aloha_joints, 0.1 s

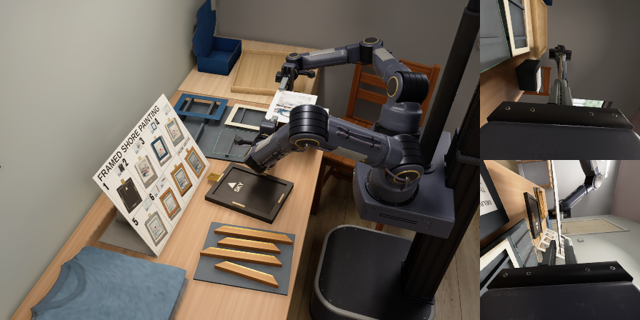R joints 63 77 72 82 0 71 -11, 500 -179 172, 0 100 0, 0 0 100, 15. L joints 19 53 14 99 65 68 122, 477 15 172, 2 -100 0, 0 0 100, 1. Torso joints 465. Base. Camera 201 1277 1080, 23 -73 -65, -95 -31 1
[0.338, 0.924, 0.250, 1.734, 1.141, 1.178, 2.133, 0.01, 1.102, 1.344, 1.250, 1.437, -0.004, 1.242, -0.187, 0.14, 0.465, 0.000, 0.000, 0.000]

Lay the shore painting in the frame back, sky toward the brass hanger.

[0.338, 0.924, 0.251, 1.735, 1.142, 1.179, 2.132, 0.00, 1.101, 1.344, 1.250, 1.437, -0.004, 1.242, -0.187, 0.32, 0.465, 0.000, 0.000, 0.000]
